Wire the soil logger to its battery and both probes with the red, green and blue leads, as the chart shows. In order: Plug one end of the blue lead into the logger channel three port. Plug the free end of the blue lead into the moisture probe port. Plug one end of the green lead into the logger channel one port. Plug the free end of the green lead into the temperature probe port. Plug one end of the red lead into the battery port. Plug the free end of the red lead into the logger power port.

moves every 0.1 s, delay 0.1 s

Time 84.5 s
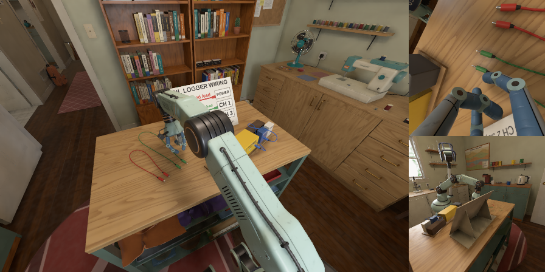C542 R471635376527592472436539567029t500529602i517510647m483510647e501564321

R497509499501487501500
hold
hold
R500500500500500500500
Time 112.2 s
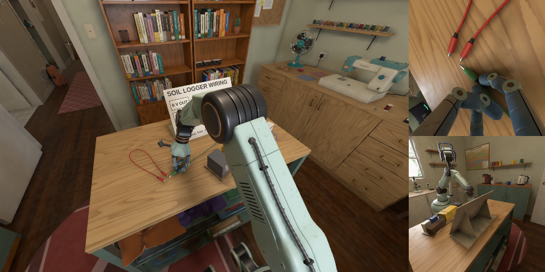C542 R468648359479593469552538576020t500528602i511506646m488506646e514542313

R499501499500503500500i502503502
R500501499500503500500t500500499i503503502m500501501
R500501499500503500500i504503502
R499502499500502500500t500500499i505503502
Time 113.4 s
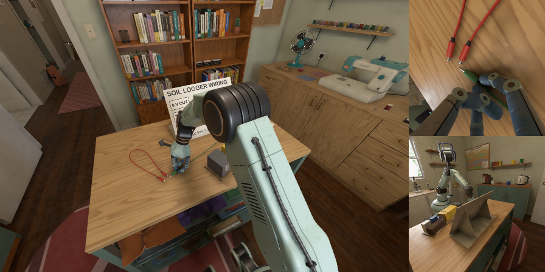C542 R467648358475593472561537570021t500528602i513506647m488507646e515541312

Ri503502502
Ri501503503m500501501
Ri499505502
Ri490499499m510495497
Rt500500501i480492488m519490488
Ri481492488
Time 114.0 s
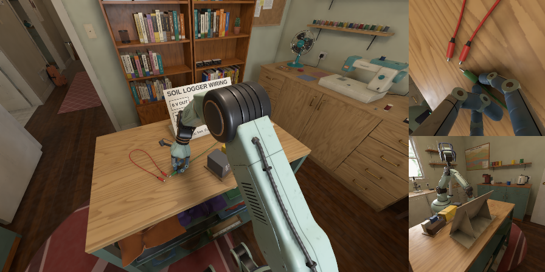C542 R467648358475593472561537570016t500528601i509505647m492505646e515541312

Ri484495490m514494491
Ri486499493m512499493
Ri487501494m511500494
Rt500500499
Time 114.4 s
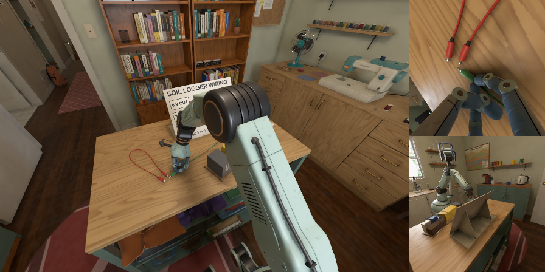C542 R468649358475593472561538570012t500528602i507500644m493500643e515541312

hold
Rt500500499i488499494
hold
hold
R500493500
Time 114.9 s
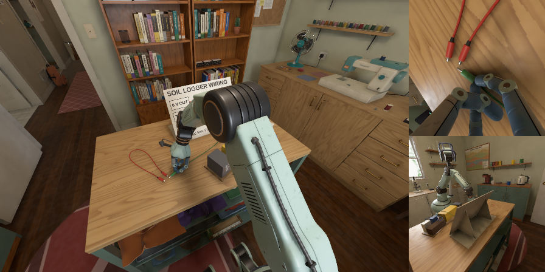C542 R468649358476593471561538570012t500528601i507501644m493501644e515541312

R501486501
R502479502
R504476502
R504479501
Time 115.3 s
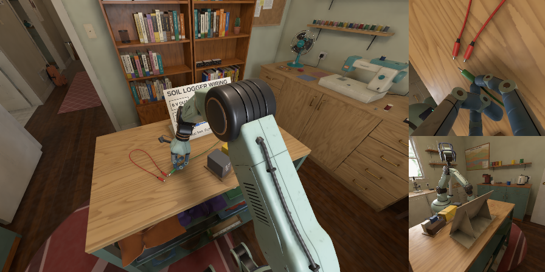C542 R468641359475593472561537570012t500528601i507501644m493501644e517537310

R503484501
R501492501
hold
R500500500
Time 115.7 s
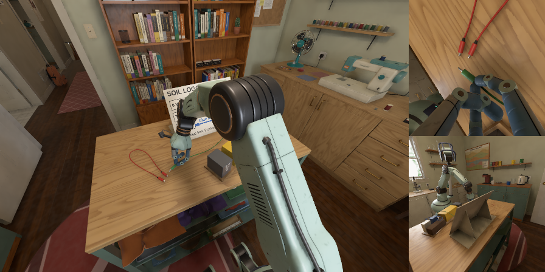C542 R469636359476593472561537570012t500528601i507501644m493501644e518536308

hold
R501499500
R504495502500501500500
R509490504500502500500
R514486506500503500500
R519482507499503500500
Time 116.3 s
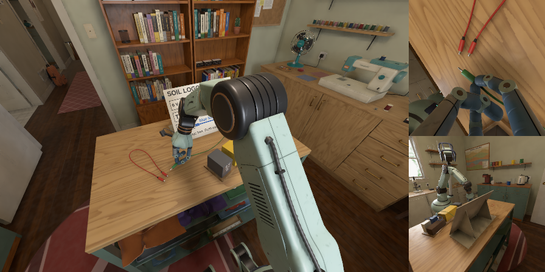C542 R472633360475593472562537569012t500528601i507501644m493501644e520534307

R525479509499504500500
R530476510500506500500
R534475509500507500500
R536475508499508500500
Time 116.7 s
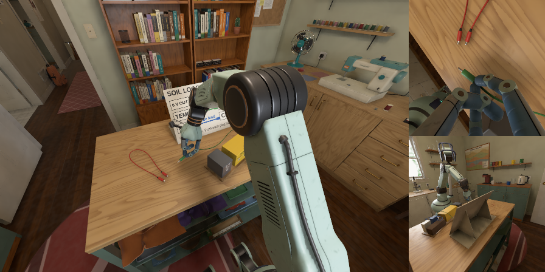C542 R483624364472592474567538564012t500528601i507501644m493501643e526529304

R539477508499509500500
R540480507500510500500
R542481506500510500500
R543483505499511500500
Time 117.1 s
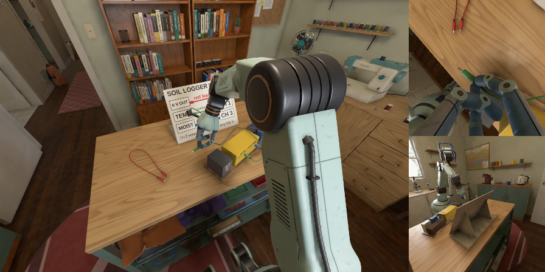C542 R501614367468592478575539553012t500528601i507501644m493501643e534525300

R544485505499512500500
R544488504500513500500
R545490503500514500500
R546492503499514500500
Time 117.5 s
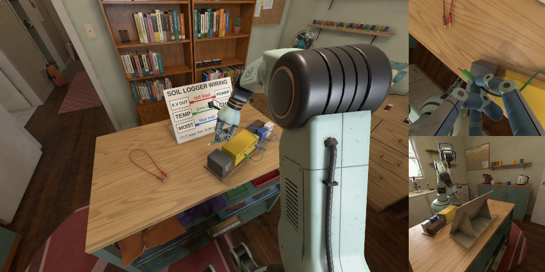C542 R520608369463592484583540538012t500528601i507501644m493501643e541522297

R546495504499514500500
R545497504500515499500
R545499504500516499500
R546501505500516500500
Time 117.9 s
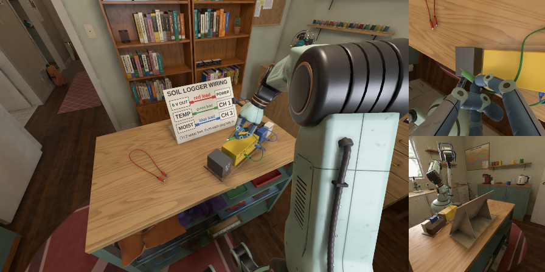C542 R540605371460592492590540518012t500528601i507501644m493501643e546521296

R546504506500517500500
R545506507500517500500
R544508508500518500500
R542510509500518500500
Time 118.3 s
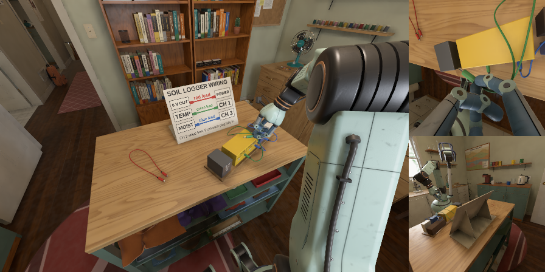C542 R560607374459591502591542494012t500528601i507501644m493501643e553522298

R541512511500518500500
R540514512500518500500
R540516514500518499500
R538517517500518499500
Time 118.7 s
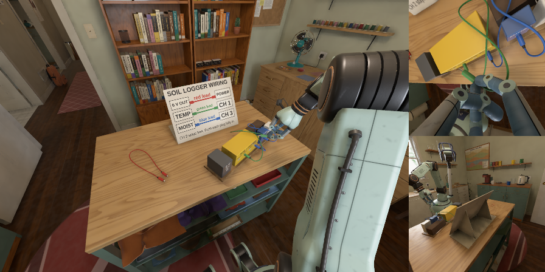C542 R578613379460591513586542470012t500528601i507501644m493501643e561526303

R536520520500518500500
R534523522501517500500
R531525524501516500500
R527525526501515500500
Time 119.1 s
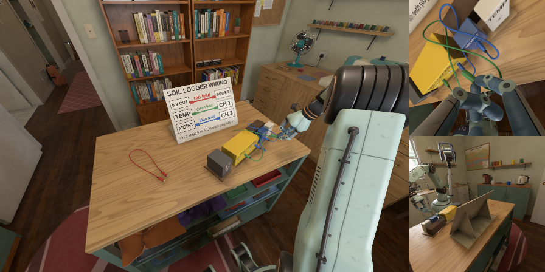C542 R594622388464590523575543449012t500528601i507501644m493501643e570534310

R522525527501513499500
R518524526501511499500
R513521523501508500500
R510518519501506500500
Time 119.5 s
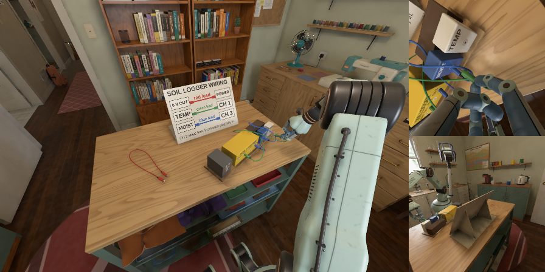C542 R604632400469590530564543436011t500528601i506500644m493501643e577543317

R506513514501504499500
R504509510501503499500
R502505506
hold
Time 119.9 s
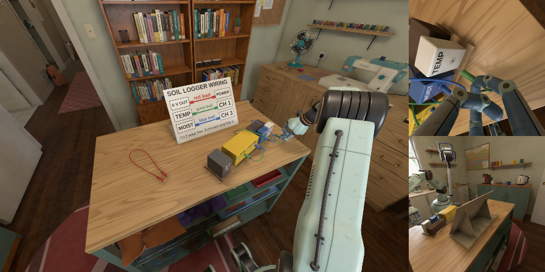C542 R607638405471590532560543433011t500528601i506500644m493501643e578548320

hold
hold
hold
hold
